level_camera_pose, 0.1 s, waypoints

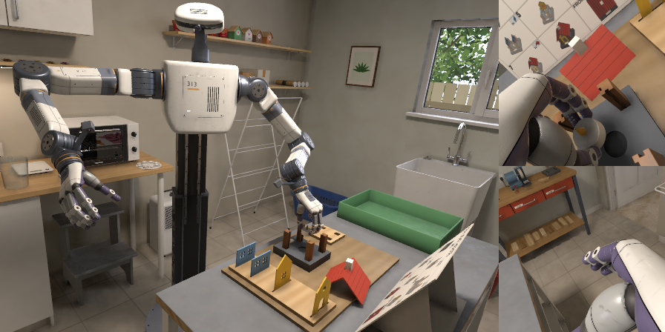R -320 345 728, 77 64 -3, -4 0 -100, 96, tips 15 -12 123, 21 106 124, 4 106 125, -13 107 122, -28 104 102. L 250 549 1085, 1 100 -1, -71 1 70, 31, tips 15 -23 124, 24 -69 125, 6 -69 125, -10 -42 56, -22 -42 51. Base. Camera 1515, 2 29 96, 100 -7 0
R420586432577564497496500400096t500500500i500500500m500500500r500500500l500500500 L563637521501600499429501570031t500500500i500500500m500500500r500500500l500500500 B500500500

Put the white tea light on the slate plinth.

R420586432577564497495501400096 L562651521500600500429500571017t500491499i499504499m501504499r500501501l501501501
